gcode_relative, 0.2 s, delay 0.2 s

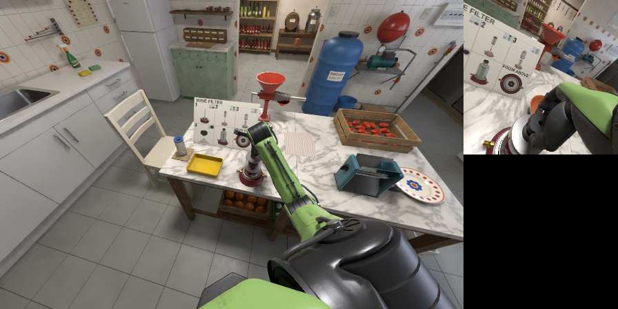R 549 -372 1022, 8 5 -100, 60 -80 1, 35, tips 16 22 125, 24 71 125, 6 72 126, -10 40 61. Base. Camera 121 -36 1566, 61 -30 -74, -44 -90 0

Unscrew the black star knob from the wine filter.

G91 G1 X-0.4 Y1.3 Z-0.5 A-11.3 B6.2 C20.2 S19.5
M100 (ring) 0.0 0.6 -1.6
